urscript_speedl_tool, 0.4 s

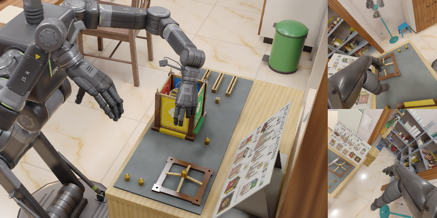R -143 754 910, 0 100 0, 94 0 -35, 96, tips 15 -12 123, 21 106 124, 4 106 125, -13 107 122, -28 104 102. L 94 1091 1261, -4 100 -1, 15 2 99, 44, tips 15 -18 124, 24 -77 125, 6 -76 125, -10 -41 66, -21 -39 60. Base. Camera 2119, 2 64 77, 100 -3 0

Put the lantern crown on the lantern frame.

speedl(in_tool([0.000, -0.001, 0.000, 0.00, 0.00, 0.00]), a=5) # right
rq_move(0) # right
set_thumb([0.000, 0.000, 0.000]) # right
set_index([0.000, 0.000, 0.000]) # right
set_middle([0.000, 0.000, 0.000]) # right
set_ring([0.000, 0.000, 0.000]) # right
set_little([0.000, 0.000, 0.000]) # right
speedl(in_tool([-0.052, -0.191, 0.123, -0.03, -0.04, -0.65]), a=5) # left
rq_move(140) # left
set_thumb([0.000, 0.000, 0.000]) # left
set_index([0.000, 0.000, 0.000]) # left
set_middle([0.000, 0.000, 0.000]) # left
set_ring([0.000, 0.000, 0.000]) # left
set_little([0.000, 0.000, 0.000]) # left
set_base([0.000, 0.000, 0.000])
